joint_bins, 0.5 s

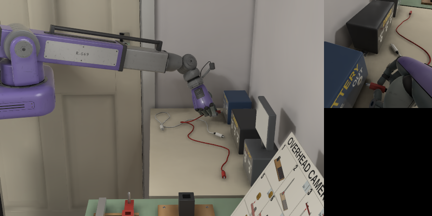R joints -11 77 154 147 64 -42, 763 41 30, 56 16 -81, -17 -94 -31, 0, tips 17 37 104, 19 60 104, 7 32 70, -8 29 64, -17 31 56. Torso joints 621. Base. Camera 166 -1605 720, 21 91 -36, 97 -22 0

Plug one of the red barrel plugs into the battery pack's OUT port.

128 129 139 128 135 135 0 128 128 128 128 128 128 128 128 128 128 128 128 128 128 128 128 128 128 128
